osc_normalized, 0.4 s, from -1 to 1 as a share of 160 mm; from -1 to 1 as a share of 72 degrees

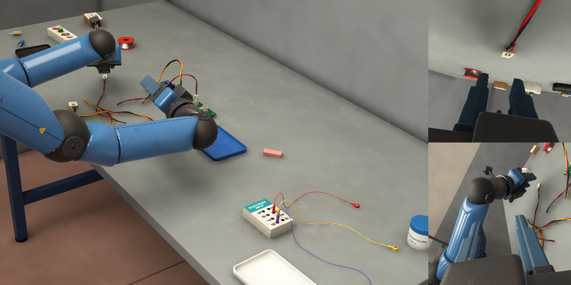R 630 71 151, -4 100 3, 67 5 -74, 38. L 648 449 54, 31 74 -59, -93 36 -3, 28. Camera 42 -1247 859, 43 74 -51, 88 -48 4

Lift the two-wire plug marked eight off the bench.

[0.000, 0.000, 0.000, 0.000, 0.000, 0.000, 0.20, -0.003, 0.010, -0.091, 0.009, 0.013, -0.009, 0.41]
